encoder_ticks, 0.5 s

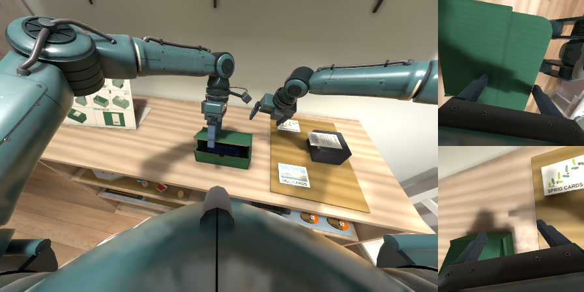R joints 104 42 -117 95 85 -52 65, 568 -191 133, 38 14 -92, -12 -97 -20, 105. L joints 103 4 -114 69 127 -90 -46, 446 10 162, -36 8 -93, -91 21 36, 93. Torso joints 438. Base. Head -1 49. Camera 107 -1 512, 65 -1 -76, -1 -100 0
3234,2526,714,3129,3016,1461,2787,105,3225,2094,756,2828,3489,1025,1524,93,438,0,0,2048,2042,2611

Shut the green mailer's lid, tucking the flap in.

3099,2339,816,2814,3299,1367,2585,105,3225,2093,756,2827,3490,1023,1524,93,437,0,0,2048,2042,2611
